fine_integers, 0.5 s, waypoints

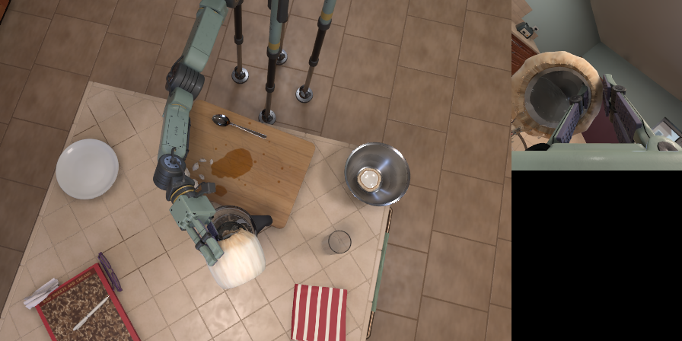R 646 750 403, -4 95 30, 59 -21 78, 20. Camera 601 824 1335, -12 -20 -97, -86 51 0
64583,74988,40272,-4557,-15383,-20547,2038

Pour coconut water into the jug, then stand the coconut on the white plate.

64237,74760,40631,-3436,-14102,-20903,1064
